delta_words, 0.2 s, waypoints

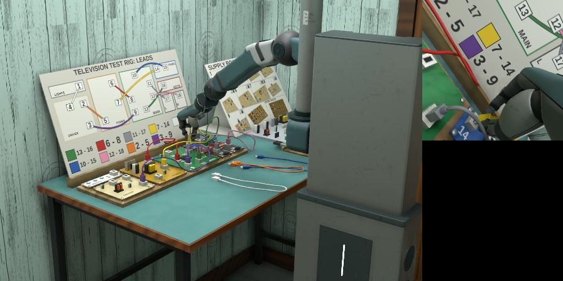R -76 640 2010, 6 97 25, -84 -9 54, 2, tips 13 34 125, 16 58 126, 6 45 62. Base. Camera 698, 0 31 95, 100 0 0

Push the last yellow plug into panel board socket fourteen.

R left 3 down 2 near 5 tipnear 5 cw 7 tipleft 4 close 2t503514496i503485495m500500500 B500500500
